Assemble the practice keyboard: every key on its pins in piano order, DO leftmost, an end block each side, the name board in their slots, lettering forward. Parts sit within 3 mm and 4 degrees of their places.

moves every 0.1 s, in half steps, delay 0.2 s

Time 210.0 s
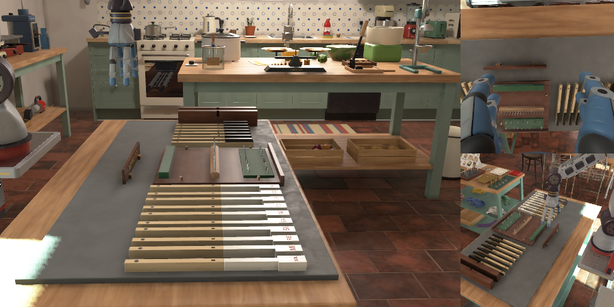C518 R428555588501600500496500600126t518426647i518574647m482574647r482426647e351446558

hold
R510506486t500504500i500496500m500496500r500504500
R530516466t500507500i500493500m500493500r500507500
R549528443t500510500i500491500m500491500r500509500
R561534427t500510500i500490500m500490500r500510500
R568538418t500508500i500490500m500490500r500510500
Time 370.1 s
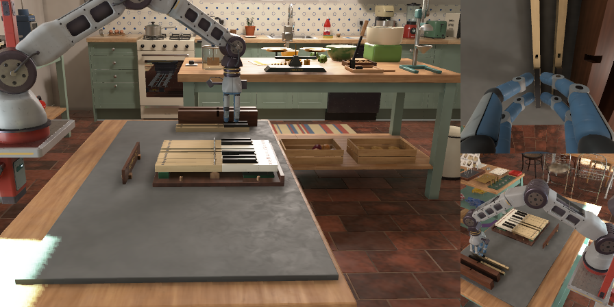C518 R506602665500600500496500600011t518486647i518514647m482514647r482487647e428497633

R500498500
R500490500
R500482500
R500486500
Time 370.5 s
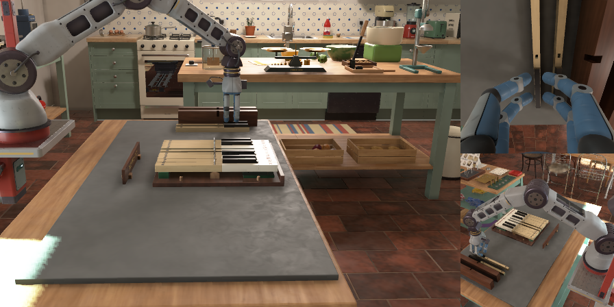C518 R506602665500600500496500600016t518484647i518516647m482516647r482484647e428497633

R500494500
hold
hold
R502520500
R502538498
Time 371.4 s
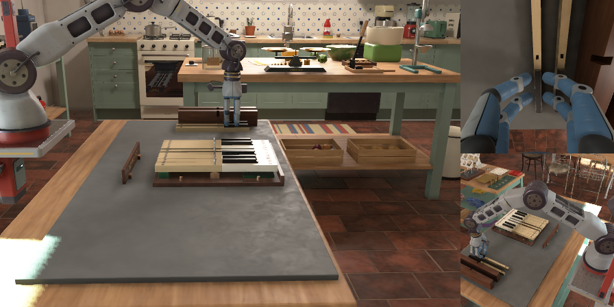C518 R506606665500600500496500600016t518484647i518516647m482516647r482484647e429499633

hold
Rt500502500i500498500m500498500r500502500
Rt500505500i500495500m500495500r500506500
Rt500505500m500495500
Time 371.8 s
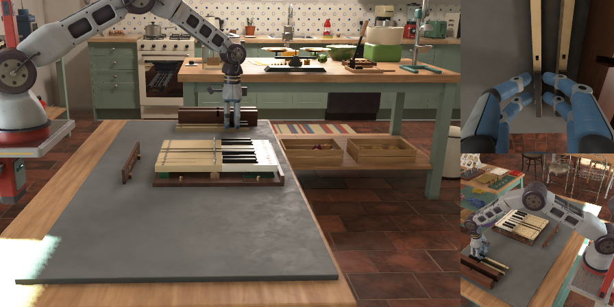C518 R506608665500600500496500600016t518484647i518516647m482516647r482484647e430500633

Rt500505500i500495500m500495500r500506500
Rt500501500i500499500m500499500r500502500
Rt500506497i500490496m500490496r500510496
Rt500512494i500482491m500482491r500518491
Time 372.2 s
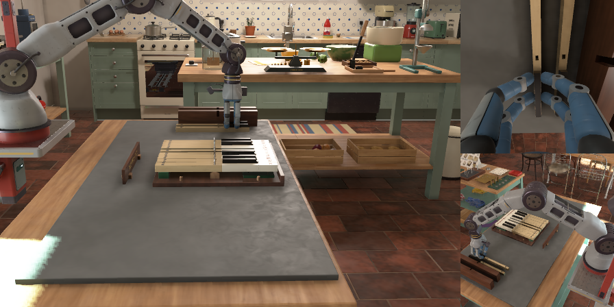C518 R506608665500600500496500600006t518489646i518512647m482512647r482489647e430500633

Rt500516492i500476488m500476488r500524487
R500498500r500523488
R500488500t500514493i500478489m500478489
R500476500
R500468500
R500470500
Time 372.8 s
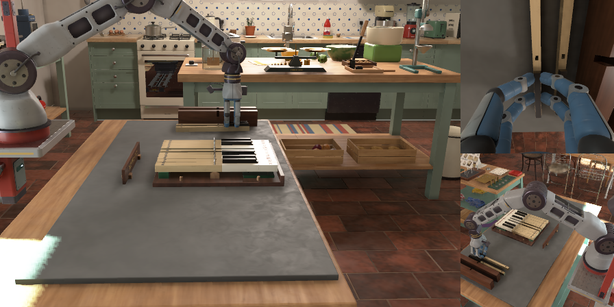C518 R506606665500600500496500600005t518490646i518511646m482511646r482490646e430499633

R500480500
hold
hold
R500474498
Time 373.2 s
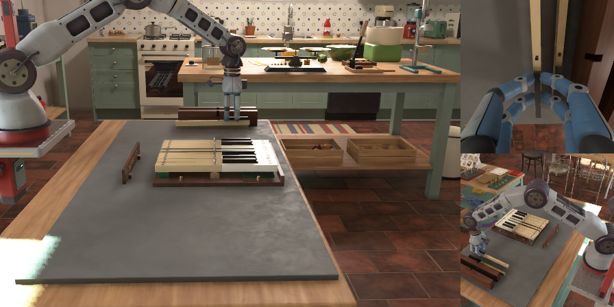C518 R506601665501600500496500600005t518490646i518511646m482511646r482490646e428497632

R501448492
R500436468
R500450439500500502500
R500470413
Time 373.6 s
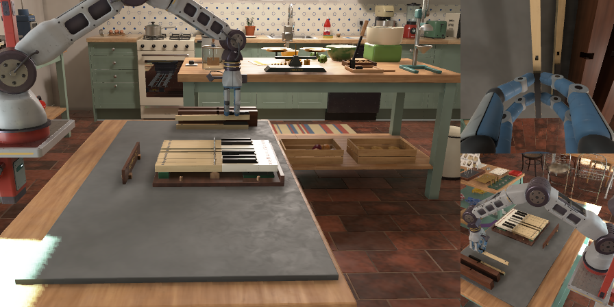C518 R506595664501600500495500600005t518490646i518511646m482511646r482490646e427494632

R501490401
R502500393
R501500391
R500502393
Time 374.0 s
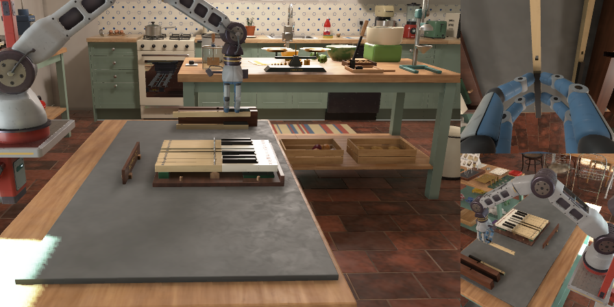C518 R506590646500600500496500600005t518490646i518511646m482511646r482490646e425487623

R500500393
R500500393
R500502393498502502500
R500502395
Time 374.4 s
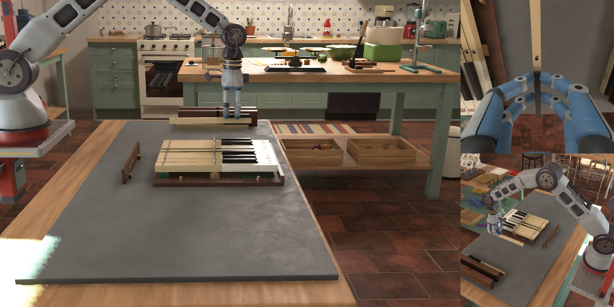C518 R505590623500600500495500600005t518490646i518511646m482511646r482490646e424483611

R502502393
R502500393
R500502393
R500504397
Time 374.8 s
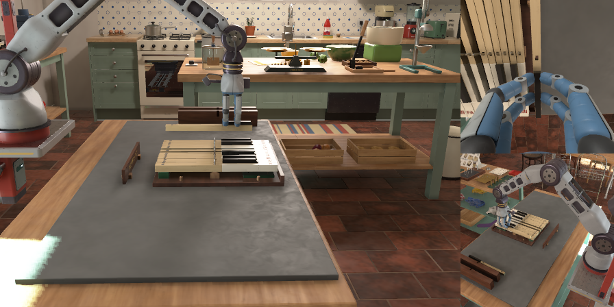C518 R505590601499600500496500600005t518490646i518511646m482511646r482490646e424481600

R501506401
R501506419
R500504441
R500502470
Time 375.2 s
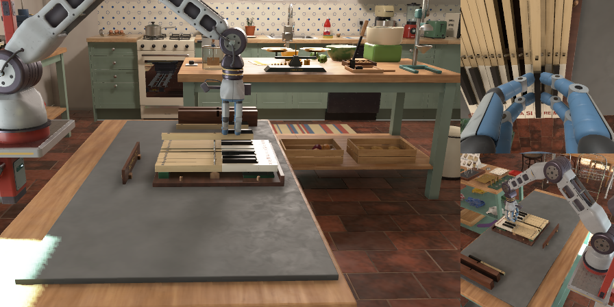C518 R505591580499600500496500600005t518490646i518511646m482511646r482490646e424482590

hold
R500500500
hold
hold
R500504502500500502500
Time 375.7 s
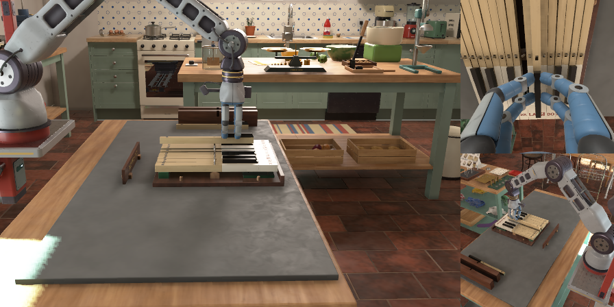C518 R505592574499600500496500600005t518490646i518511646m482511646r482490646e424483586

R502506502501498504500
R502508502501498504500
R502508502501500504500
R502512500501500504500
R502516500499500504500
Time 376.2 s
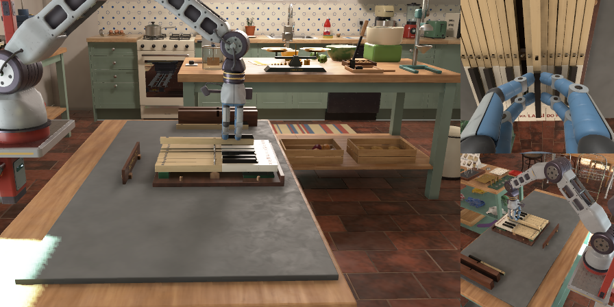C518 R505593574497600500495500600005t518490646i518511646m482511646r482490646e425484586

R500518500
R500520502500500502500
R500518500
R500516500500500500500
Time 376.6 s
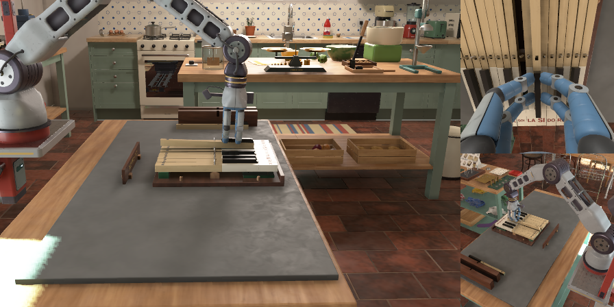C518 R505596574495600499496500600005t518490646i518511646m482511646r482490646e427487586

R496520501499500496500
R494522501501500492500
R496518501
Ri500480490m500480491
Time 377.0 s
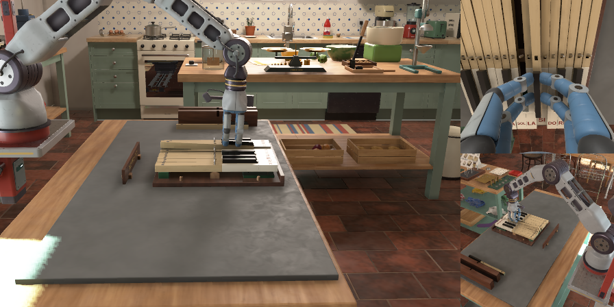C518 R505598574496600500495500600005t518489646i518510645m482510645r482490646e428487586

hold
hold
hold
hold
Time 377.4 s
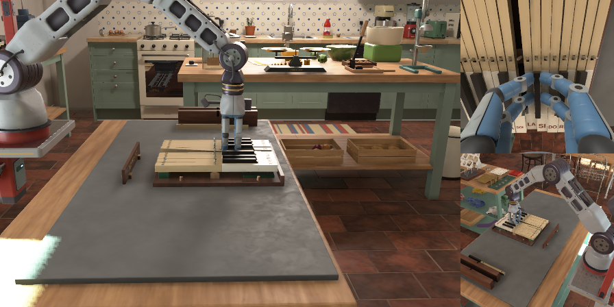C518 R505600574499600500496500600005t518490646i518510646m482510646r482490646e427487586

R500500502500500500500t500511495i500484493m500484493r500518491
Rt500504499i500494498m500495498r500506498
Rt500499500i500501500m500501500r500499500
hold
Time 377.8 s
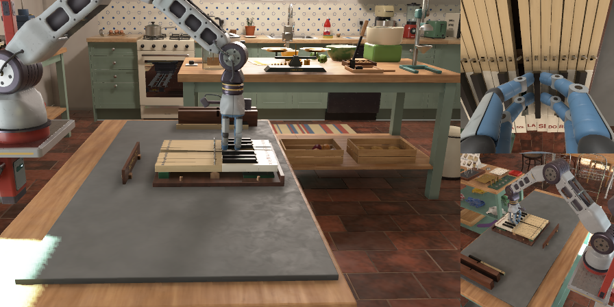C518 R505600574499600500496500600005t518489646i518511646m482511646r482489647e427487586

Rt500499500
Ri500501500m500501500r500500499
Rt500498500i500502500m500502500r500498500
Ri500503500m500503500
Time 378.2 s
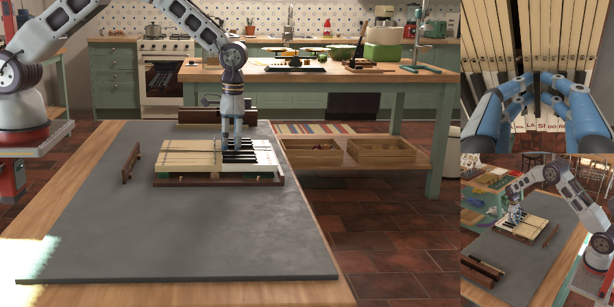C518 R505600575499600500496500600009t518487647i518512646m482512646r482487647e427487586

Rt500497500
Rt500498499i500501500m500501500r500499500
Rt500499500
Rt500501500
hold
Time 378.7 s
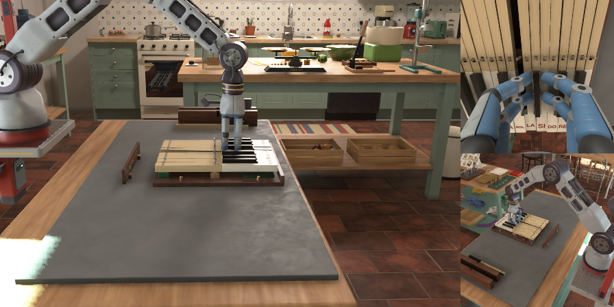C518 R505600575499600500496500600014t518485646i518515646m482515646r482486647e427487586

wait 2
R500474500
R499448506t500499500i500501500m500501500r500499500
R496438533t500495500i500505500m500505500r500494500
R495452563t500491500i500509500m500509500r500490500
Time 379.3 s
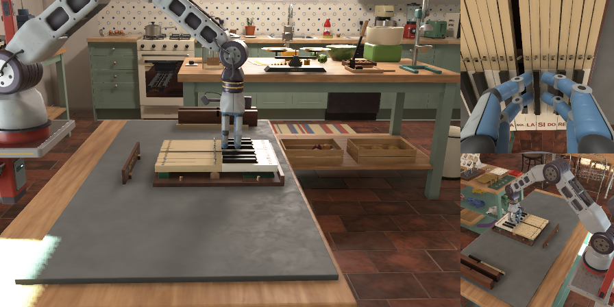C518 R505597575499600500496500600013t518486646i518515646m482515646r482486647e427486586

R490472588t500492500
R487490599500502500500m500505501
R486502605m500503501
R486502605i500501500
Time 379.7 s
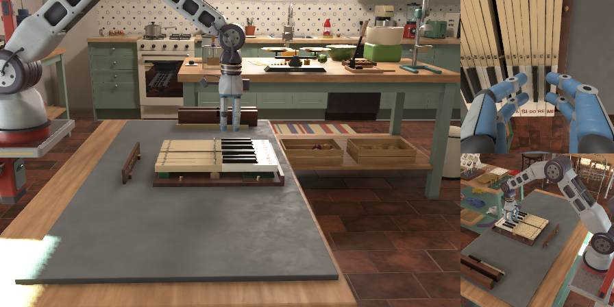C518 R503589588499600500496500600029t518477646i518523646m482523646r482477647e422480592

R486502605
R486502605
R486502605
R486502605
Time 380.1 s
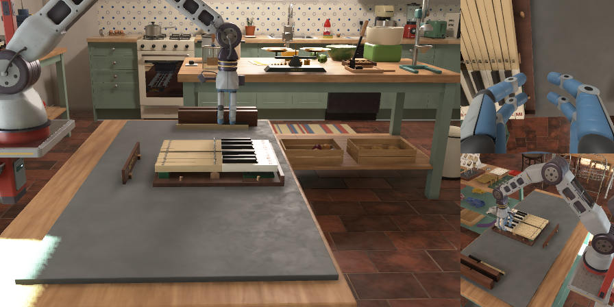C518 R501589610499600500496500600032t518476646i518524646m482524647r482476647e421478602

R488502605500502500500
R488502607
R486500607
R486500605502500498500
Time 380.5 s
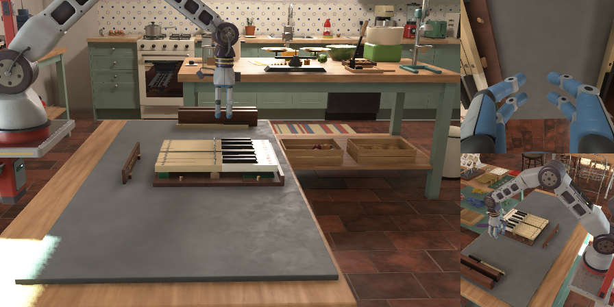C518 R498589632499600499497501600032t518476646i518524646m482524647r482476647e420479613

R486502605
R488502605
R486502605
R486502605
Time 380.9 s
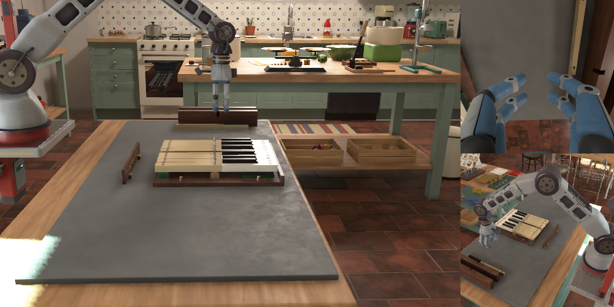C518 R496590654500600500497500600032t518476646i518524646m482524647r482476647e419481624

R488504603500502500500
R489506596
R491506580
R492506558
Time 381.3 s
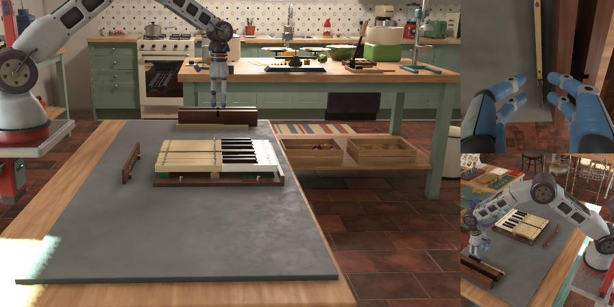C518 R494590676500600499498501600032t518476646i518524646m482524647r482476647e419486635

R496504531
hold
hold
hold
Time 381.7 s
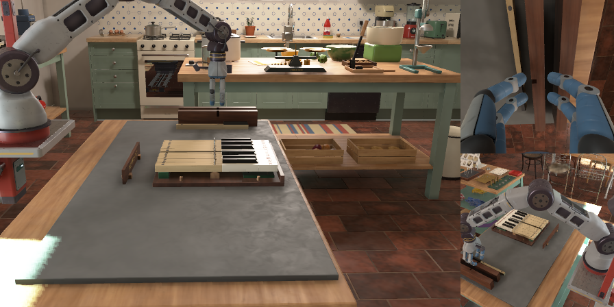C518 R492591686500600500498500600032t518476646i518524646m482524647r482476647e419491642

R498520498500496500500
R496538499500494500500
R494540499
R496528499
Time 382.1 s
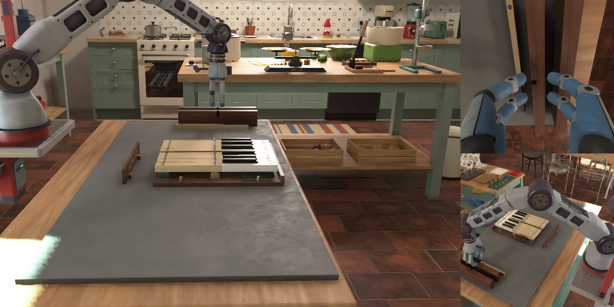C518 R492594686500600500497500600032t518476646i518524646m482524647r482476647e419491642

R498520500
R500518500500498500500
R500516500
R500516500
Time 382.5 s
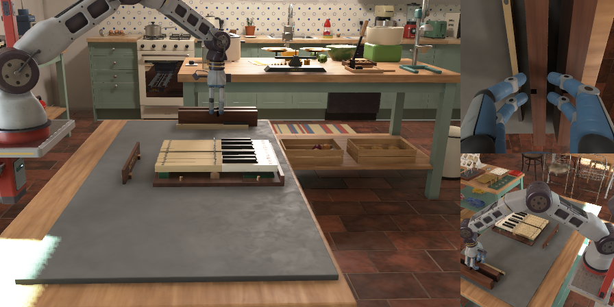C518 R491599686500600500496500600032t518476646i518524646m482524647r482476647e420493643

hold
hold
hold
Rt500501500i500499500m500499500r500502500
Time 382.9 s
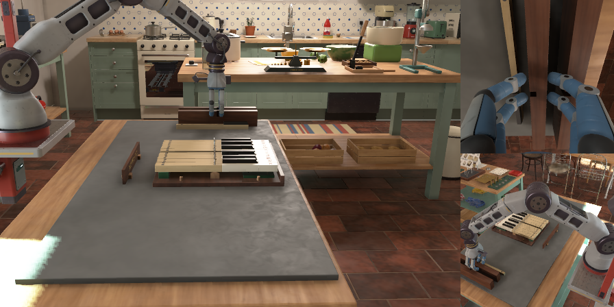C518 R492601686500600500495500600032t518476646i518524646m482524647r482476647e421494643

Rt500504500i500496500m500495500r500505500
Rr500505500
Rt500504500i500496500m500495500r500505500
Rt500504500i500502500m500501500r500505500
Rt500499500i500500501m500499500r500501500
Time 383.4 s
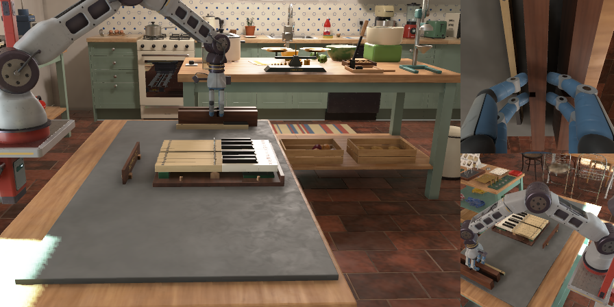C518 R492601686500600500495500600025t518480646i518521646m482520647r482480647e421494643

Rt500506498i500489497m500488496r500511496
R500504500t500513495i500478492m500477491r500521491
R500500500t500518492i500472487m500471486r500528486
R500488500m500472487
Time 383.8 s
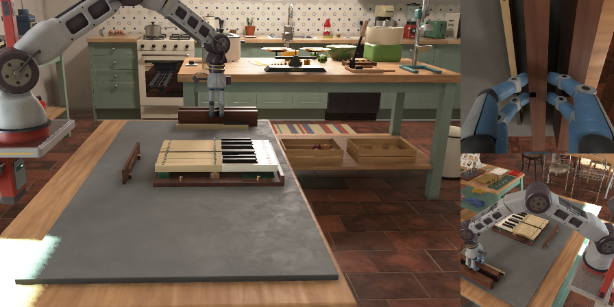C518 R492602686500600500495500600023t518481646i518520646m482520646r482481647e421494643

R500474500i500474489m500473488r500527487
R500476500
R500486500
hold
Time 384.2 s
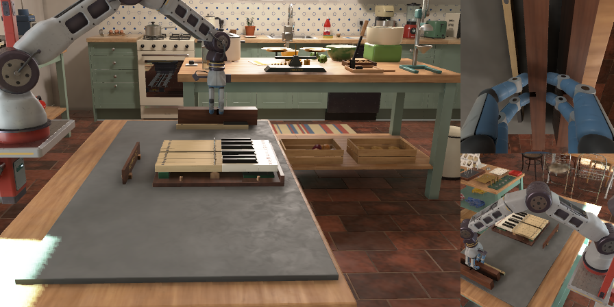C518 R491599686500600500495500600021t518482646i518519646m482519646r482482646e420493643

hold
hold
hold
R500510500
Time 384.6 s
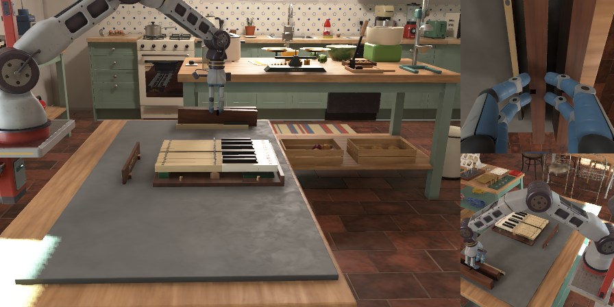C518 R491598686500600500495500600021t518482646i518519646m482519646r482482646e420493643

R500522500t500513495i500480492m500479492r500521492
R500520500t500504499i500493498m500493498r500507498
Rt500499500i500501500m500500501r500500501
Rm500501500r500499500
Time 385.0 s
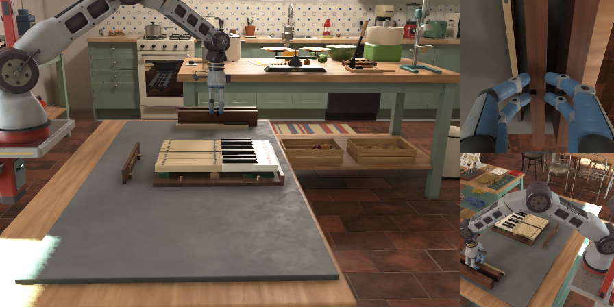C518 R491600686500600500495500600021t518482646i518519646m482519646r482482646e420493643

Ri500501500
Rt500499500m500501500r500500499
Rt500497500i500502500m500502500r500498500
Ri500503500m500503500
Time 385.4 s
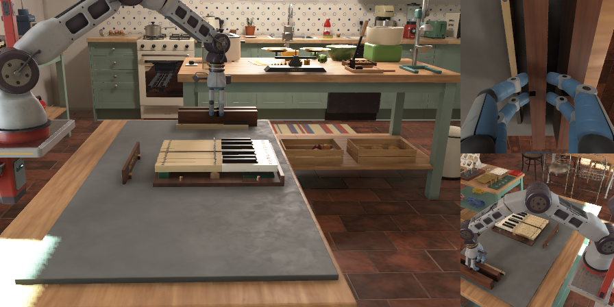C518 R491601686500600500495500600026t518480646i518522646m482521646r482480646e420494643

Rt500499500i500502500m500502500r500498500
Rr500498500
R500496500m500501500
R500482500
R500466500t500499500r500499500
R500462500m500501500
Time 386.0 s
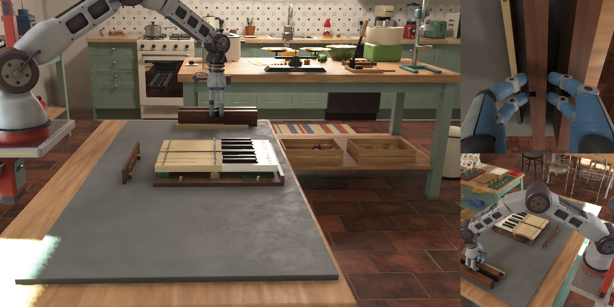C518 R491601686500600500495500600030t518478646i518524646m482523646r482477646e420494643

R500466500t500498500
R500480500
Ri500501500
hold
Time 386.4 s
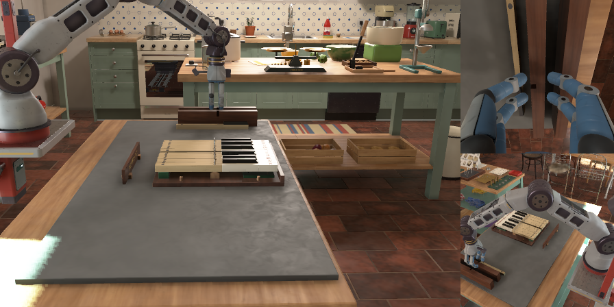C518 R491594686500600500495500600031t518477646i518524646m482524646r482476646e419491642

R500500500
R500502500
R500518500
R500534498
R500536498
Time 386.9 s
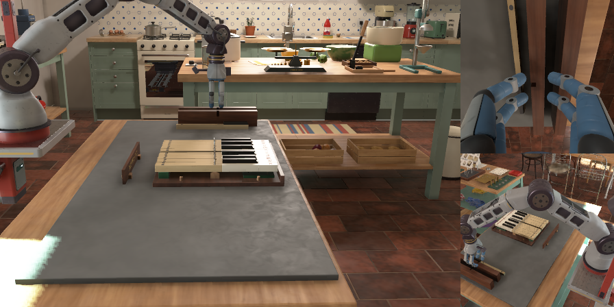C518 R491593686500600500495500600033t518476646i518525646m482524646r482476646e419491642

R500524498
R500518500
R500518500
R500512500
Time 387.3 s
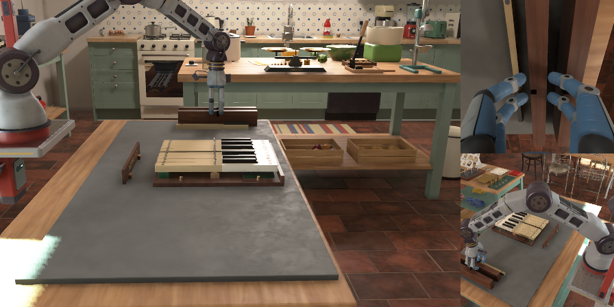C518 R491600686500600500495500600033t518476646i518525646m482524646r482476646e420493643

hold
hold
Ri500499500m500499500r500501500
Rt500504500i500496500m500496500r500505500
hold
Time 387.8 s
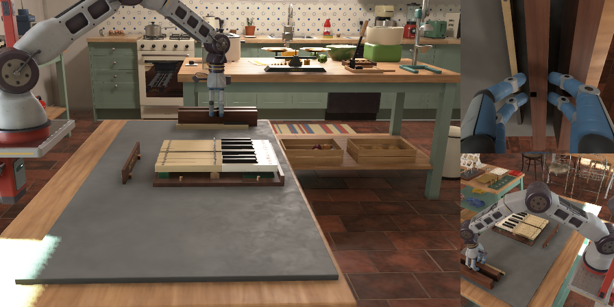C518 R491601686500600500495500600033t518476646i518525646m482524646r482476646e421494643

Ri500496500m500500501r500504500
R500502500t500504500i500495500m500502500r500505500
Ri500501500m500502500r500499500
Rt500504501i500501500r500499500
Rt500502499i500492497m500493498r500507498
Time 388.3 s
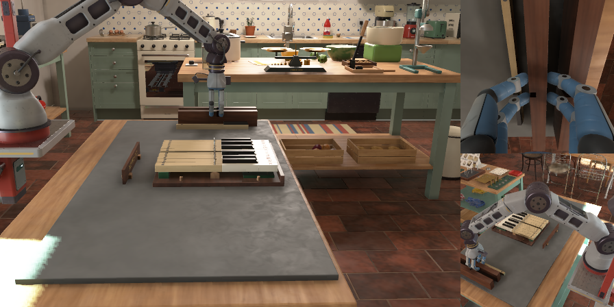C518 R491602686500600500495500600024t518481646i518522647m482522646r482481647e421494643

Rt500509496i500480493m500482494r500518493
Rt500516492i500471488m500473489r500527488
R500498500t500518492i500471487m500473488r500527487
R500486500i500472488m500474489
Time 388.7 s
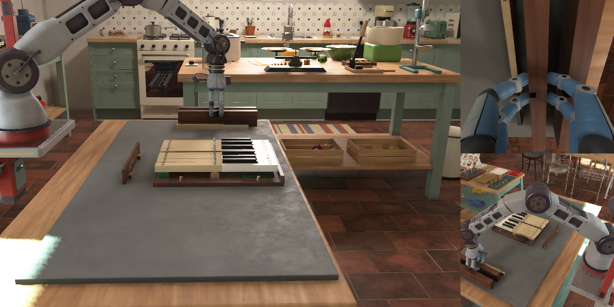C518 R491602686500600500495500600022t518482646i518520646m482520646r482482646e421494643

R500474500i500473488
R500474500
R500486500
hold
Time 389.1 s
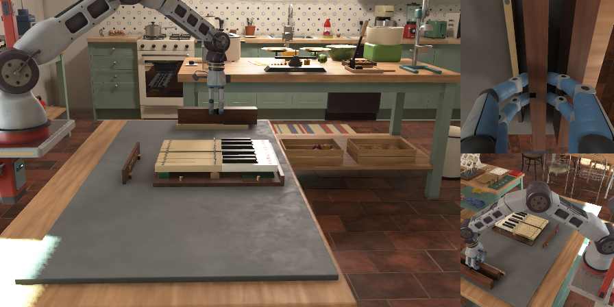C518 R491599686500600500495500600021t518482646i518519646m482519646r482482646e420493643

hold
R500468500
R501440492
R503432463
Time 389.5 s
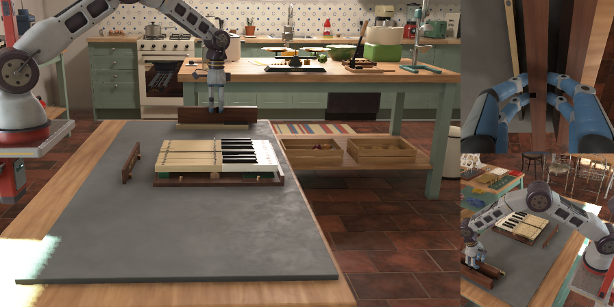C518 R491598686500600500495500600021t518482646i518519646m482519646r482482646e420493643

R505452431
R503472405
R504488393
R505498386500502500500
